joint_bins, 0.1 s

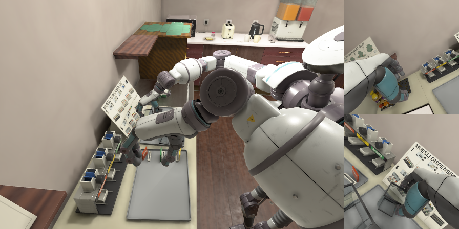R joints 88 78 -76 106 -116 55 -144, 695 -471 142, 0 0 -100, 100 0 0, 50, tips 22 22 153, 34 93 154, 9 92 154. L joints 125 54 -80 109 76 -77 46, 716 187 491, 16 -3 -99, -97 20 -16, 50, tips 21 -23 153, 34 -93 154, 9 -93 154. Torso joints 519. Base. Camera 727 517 867, -15 -79 -59, -98 18 1

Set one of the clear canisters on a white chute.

131 128 127 128 130 130 127 75 128 128 128 128 128 128 128 128 128 128 128 128 128 128 128 128 106 128 128 128 128 128 128 128 128 128 128 128 128 128
